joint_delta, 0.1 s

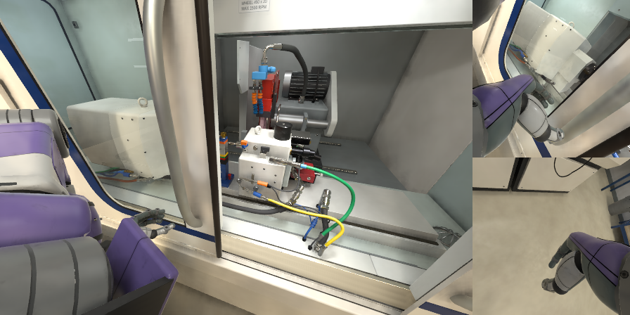R joints -26 11 12 85 -5 -51 33, 59 -372 640, -48 4 -88, 68 -62 -39, 13, tips 14 27 125, 15 67 125, 6 44 74, -10 40 66. L joints 145 75 123 144 -53 -104 -129, 188 412 1050, 91 -14 -38, -13 -99 5, 52, tips 15 -13 124, 21 -81 125, 4 -81 125, -13 -81 122. Torso joints 540. Base. Head 37 31. Camera 73 55 1458, 68 52 -52, 60 -80 0

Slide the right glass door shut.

R500500500499501501500500t500501500i500500500m500500500r500500500 L500501500501499499499499t500500500i500500500m500501500r500500500 B501490504
